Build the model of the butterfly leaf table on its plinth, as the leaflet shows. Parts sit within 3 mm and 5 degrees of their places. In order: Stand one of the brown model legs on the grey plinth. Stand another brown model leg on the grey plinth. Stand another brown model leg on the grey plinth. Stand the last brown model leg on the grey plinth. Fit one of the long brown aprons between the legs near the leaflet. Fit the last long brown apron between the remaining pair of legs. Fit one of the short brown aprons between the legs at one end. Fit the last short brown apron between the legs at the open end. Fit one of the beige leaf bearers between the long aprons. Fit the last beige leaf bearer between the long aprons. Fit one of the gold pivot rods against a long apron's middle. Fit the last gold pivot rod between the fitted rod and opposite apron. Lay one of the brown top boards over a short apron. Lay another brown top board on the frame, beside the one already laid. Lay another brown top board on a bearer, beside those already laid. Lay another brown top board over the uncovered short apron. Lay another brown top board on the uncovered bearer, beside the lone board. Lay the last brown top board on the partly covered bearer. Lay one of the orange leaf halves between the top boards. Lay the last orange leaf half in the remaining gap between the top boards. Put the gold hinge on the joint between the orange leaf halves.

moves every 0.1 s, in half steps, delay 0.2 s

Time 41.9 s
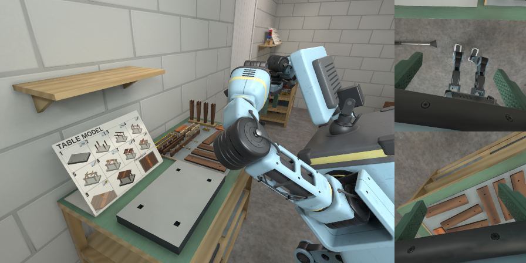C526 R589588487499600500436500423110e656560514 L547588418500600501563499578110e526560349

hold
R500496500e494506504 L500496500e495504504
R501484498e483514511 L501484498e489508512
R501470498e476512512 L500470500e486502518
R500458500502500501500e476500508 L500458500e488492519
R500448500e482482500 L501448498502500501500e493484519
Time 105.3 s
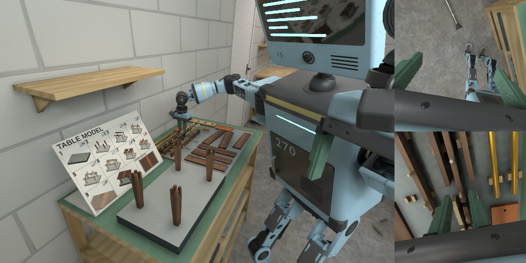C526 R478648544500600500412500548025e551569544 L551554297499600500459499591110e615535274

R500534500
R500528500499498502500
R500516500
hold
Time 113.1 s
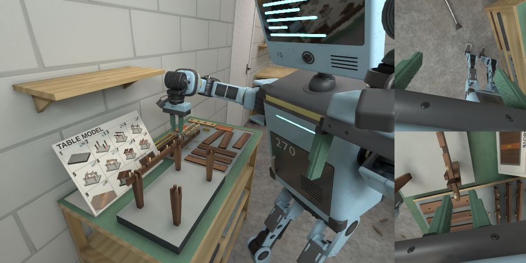C526 R480602455499600499411499546026e513568519 L551554297499600500459499591110e615535274

R512548591
R508552590
R504554588
R504556588
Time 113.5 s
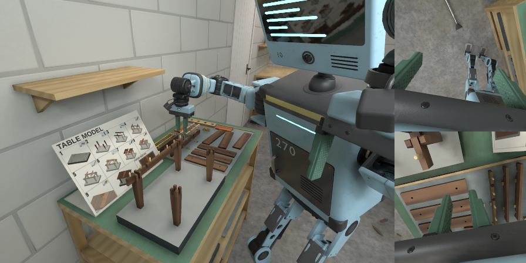C526 R483612475499600499411500546026e529570533 L551554297499600500459499591110e616535274

R504556588
R504556588e553498523
R504556588e549502518
R504554588
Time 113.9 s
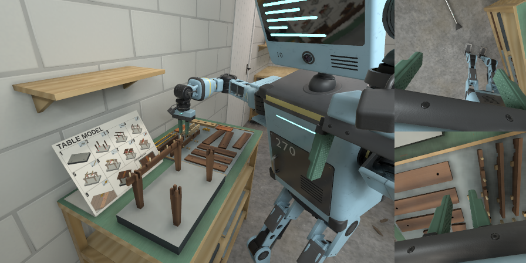C526 R484624494499600500411500546026e544568541 L551554297499600500459499591110e615535274

R505554586
R505556586
R505552581
R503540564
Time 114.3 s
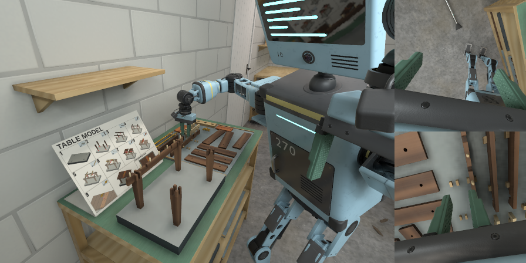C526 R485637513499600499411500546026e553568544 L551554297499600500459499591110e616535274

R502526544
R502514521
R499504506
hold
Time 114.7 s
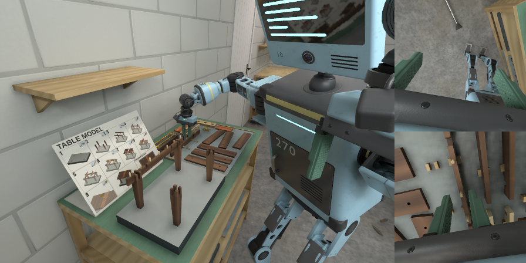C526 R486644526499600500411500546026e557567545 L551554297499600500459499591110e616535274

hold
hold
R501502498
R501514498501500498500
R500526500
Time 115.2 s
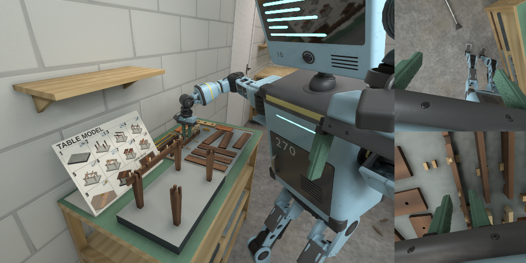C526 R486645526499600500411499546026e557567545 L551554297499600500459499591110e616535274

R499534502
R500536500
R500534500
R502530501502500501500
